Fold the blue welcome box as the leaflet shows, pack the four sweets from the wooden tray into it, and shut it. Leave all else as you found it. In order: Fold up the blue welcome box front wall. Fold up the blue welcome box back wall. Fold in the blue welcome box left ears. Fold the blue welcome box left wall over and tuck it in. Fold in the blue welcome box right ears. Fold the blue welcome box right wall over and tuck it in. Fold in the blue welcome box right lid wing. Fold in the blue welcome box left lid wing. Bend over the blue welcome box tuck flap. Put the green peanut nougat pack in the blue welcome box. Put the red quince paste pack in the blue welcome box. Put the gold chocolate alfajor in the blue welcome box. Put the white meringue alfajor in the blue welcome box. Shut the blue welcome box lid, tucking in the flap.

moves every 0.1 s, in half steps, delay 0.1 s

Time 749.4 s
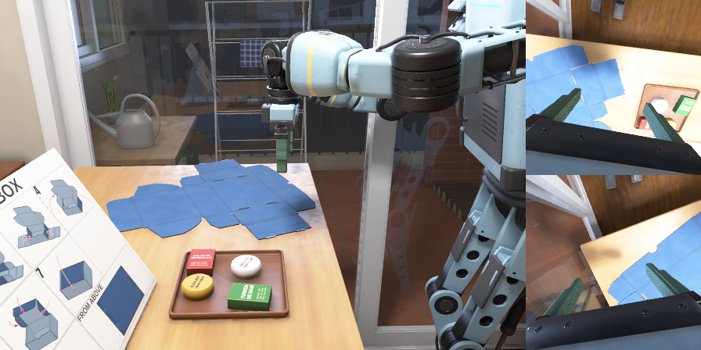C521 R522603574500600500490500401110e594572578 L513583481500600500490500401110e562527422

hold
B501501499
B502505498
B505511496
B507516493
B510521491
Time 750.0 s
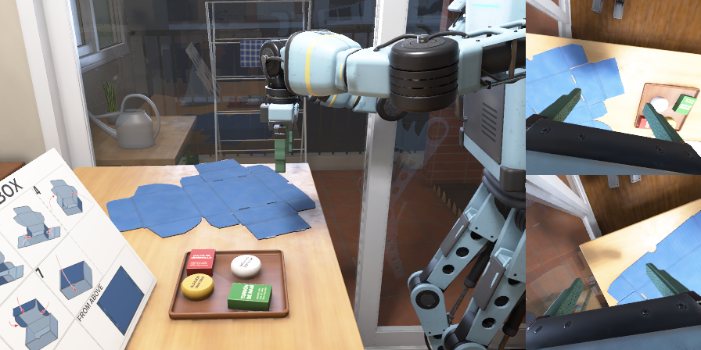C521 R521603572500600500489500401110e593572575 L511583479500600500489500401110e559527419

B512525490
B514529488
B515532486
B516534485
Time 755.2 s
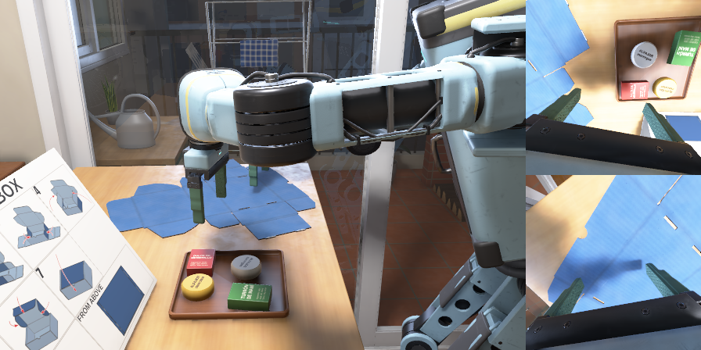C521 R499617544500600500476500403110e571589557 L476598454500600500473500404110e506534384

R539490487498448500460e525492544 L567534557500550500500
R551490482498434500460e529486558 L584542570500562502500
R554486478498426500460e526468576 L592546577500570500500
R556486478500424498460e521448585 L592548577498570500500
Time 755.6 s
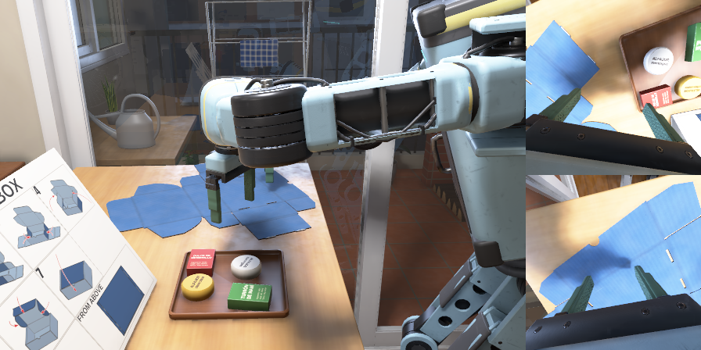C521 R509615541500600500518500402059e576585570 L492606468500600500437500422110e504539394

R557484480500422498460e516434583 L580548570500562500500
R559486479498422498463e512426577 L567550557500552500500
R559488481498422498500e513440559 L545554535500532500500
R557486482498424498500e515460539 L521550518502516500500
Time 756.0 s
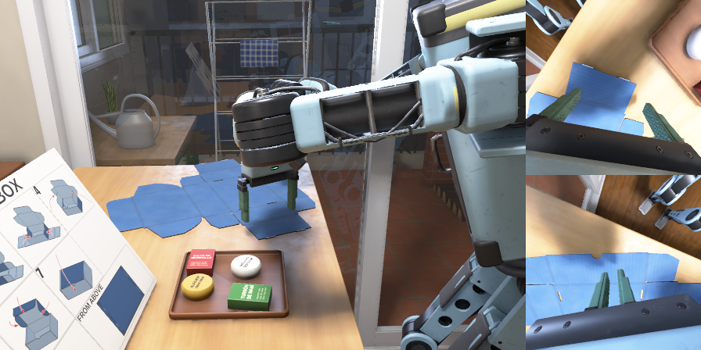C521 R521612537501600500569499428001e579571585 L508617482500600499410500456110e505545407

R549486482498430498500e510462531 L506540506
R541488485498440498500e506468526 L500530500
R531492492498454498500 L500516500
R522496494500468498500 L498514498
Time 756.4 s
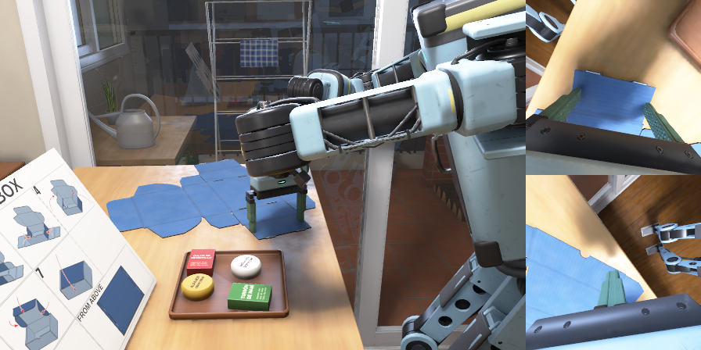C521 R532609533502600499595498469000e581565591 L510623483500600501408501460110e506548408

R510498497500484498500
hold
hold
hold
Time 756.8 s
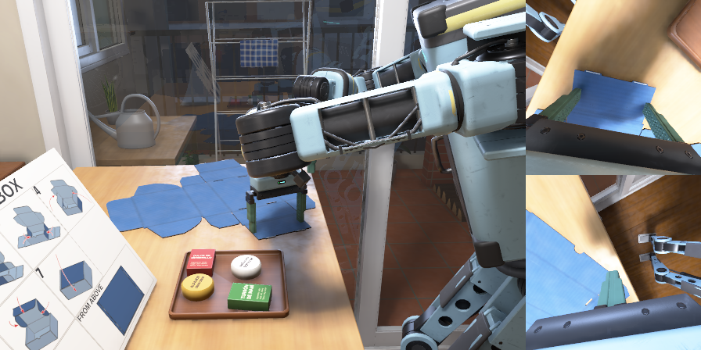C521 R534609533503600499598496479000e581565591 L510623483500600501408501460110e505548408

hold
R496500502
hold
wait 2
L487514493498506500500
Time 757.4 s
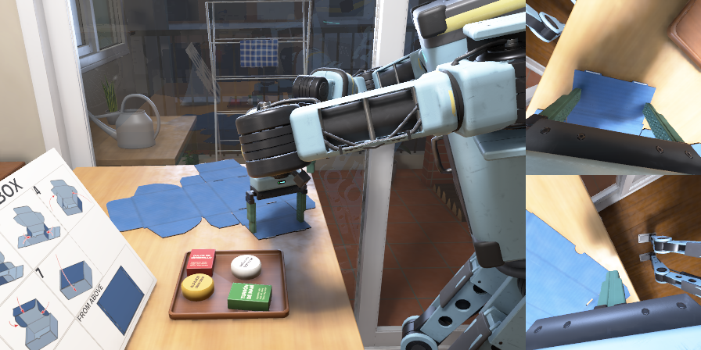C521 R534609533503600499598497479000e581565591 L510623483500600501408501460110e505548408

L477514488498514500500
L465512483498518500500
R496500500 L456512479500522502500
L452512480500526500500
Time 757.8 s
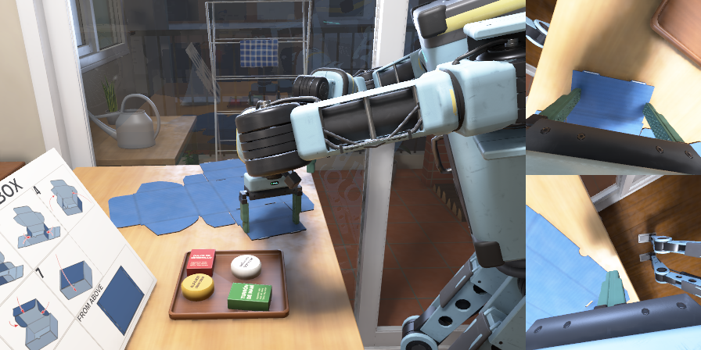C521 R534609533503600499598497479000e581565591 L504623481500600501404501472110e505547406

L450512478498528500500e499490490
L449512484498528500500
L447512486500528500500
L445510488500528502500
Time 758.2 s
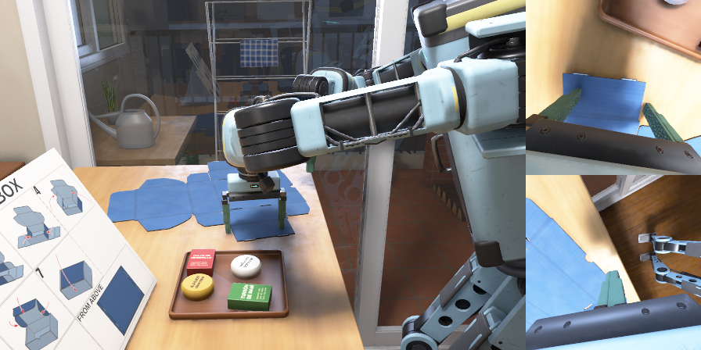C521 R534609533503600499598497479000e581565591 L495623478502600501400502493110e505545405

L445510490498528504500
L450508496498528506500
L452508500500524506500
L458508501500520506500
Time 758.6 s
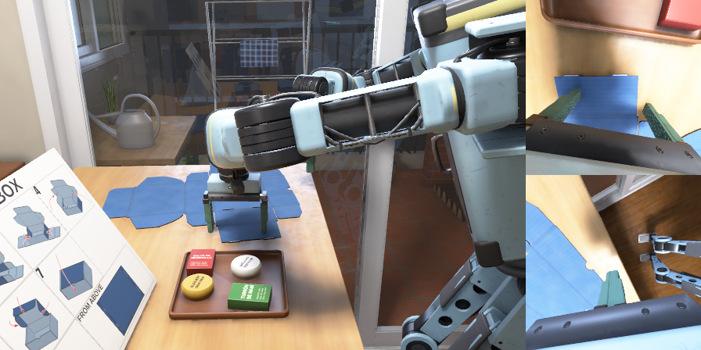C521 R534609533503600499598497479000e581565591 L485623478502600500401502513110e505545407

L466508501500516504500
L478508500500510504500
hold
hold
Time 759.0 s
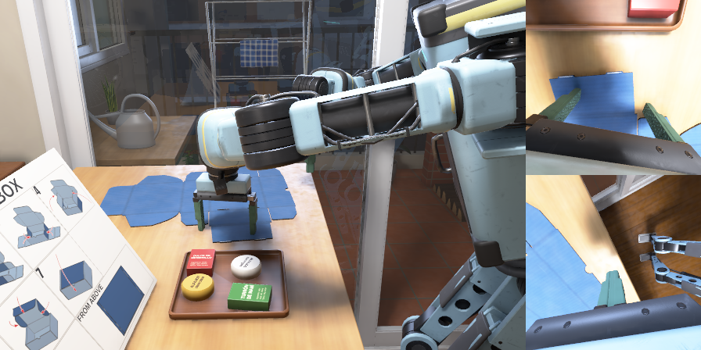C521 R534609533503600499598497479000e581565591 L481624478502600500402502521110e505545409

hold
Re504512496
Re509530487
Re510544479
Re512548475
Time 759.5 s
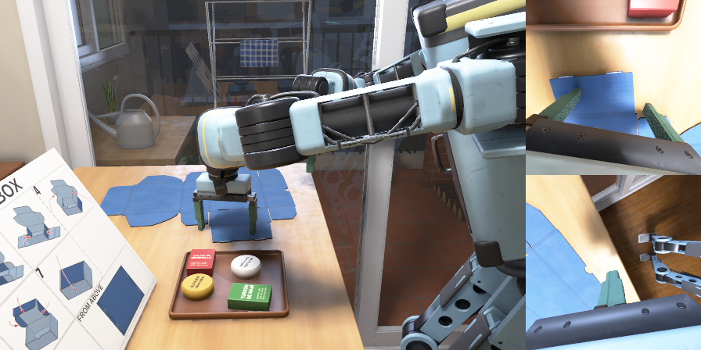C521 R534609533503600499598497479000e583570588 L481624478502600500402502521110e505545409

Re512548473
Re512546471
R500502500e510540471
Re507524483
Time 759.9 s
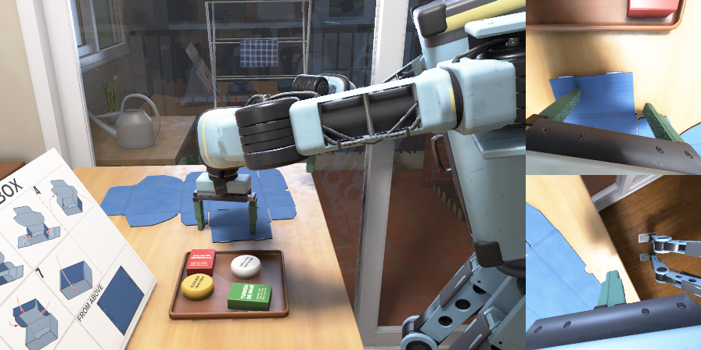C521 R534609533503600499598497479000e585580582 L481624478502600500402502521110e505545409

hold
hold
R494500502500500502500 L494506496500498504500
R475500514500498506500e493476519 L494492498500484504500
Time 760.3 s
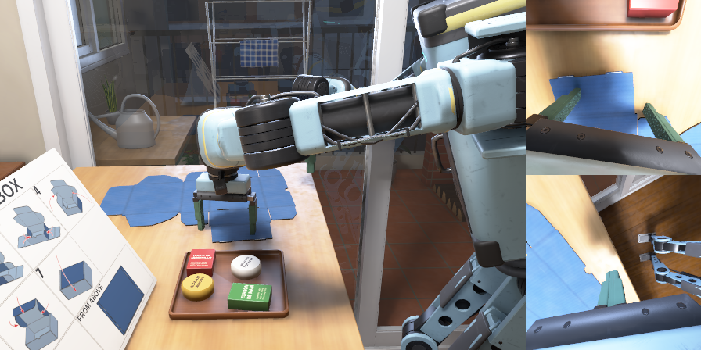C521 R534609533503600499598497479000e585581581 L481624478502600500402502521110e505545409

R448500530501496510500e487452533 L496476500500466506500e496480494
R420500550503494518500e483434541 L499462510500450504500e496474500
R401500564504492524500e484442531 L502462520500440502500
R391502569502490526500e487466515 L505476542500432502500
